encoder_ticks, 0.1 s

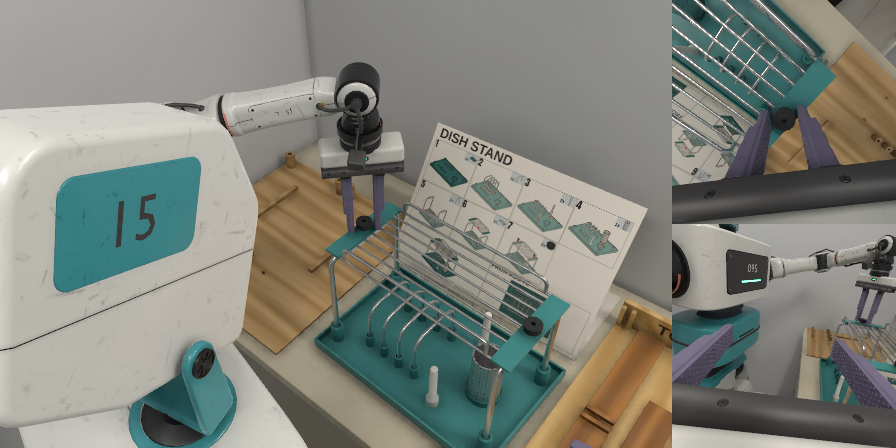R joints 28 54 -3 92 -31 106 -63, 340 -246 326, -34 94 -7, 94 34 -2, 128. L joints 108 49 -91 88 -79 102 -81, 495 286 251, 0 0 -100, -85 52 0, 35. Torso joints 373. Base. Camera 29 -368 990, 39 62 -68, 81 -58 -7
2362,2660,2010,3095,1695,3255,1333,128,3272,2602,1008,3050,1154,3211,1125,35,373,0,0,2048

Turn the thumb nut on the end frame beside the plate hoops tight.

2362,2660,2010,3095,1695,3255,1334,128,3293,2601,978,3049,1168,3197,1429,35,372,0,0,2048
